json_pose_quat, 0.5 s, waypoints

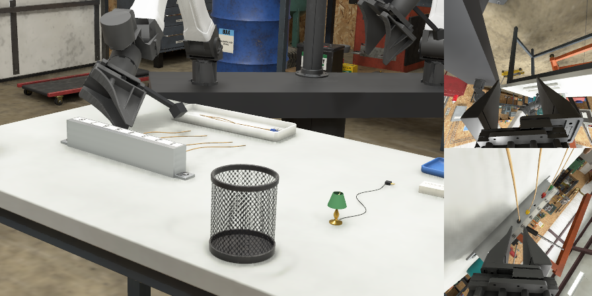R 614 -493 42, 90 -21 -37, 43 44 79, 23. L 270 68 109, 4 -62 -78, 97 21 -13, 75. Camera 1857 -494 389, -95 13 -30, 13 99 3
{"right": {"position": [0.614, -0.493, 0.042], "rotation": [0.517, 0.481, 0.674, 0.216], "gripper": 0.023}, "left": {"position": [0.270, 0.068, 0.109], "rotation": [0.217, 0.575, 0.748, -0.250], "gripper": 0.075}}

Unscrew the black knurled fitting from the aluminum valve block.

{"right": {"position": [0.614, -0.493, 0.037], "rotation": [0.517, 0.485, 0.671, 0.217]}}
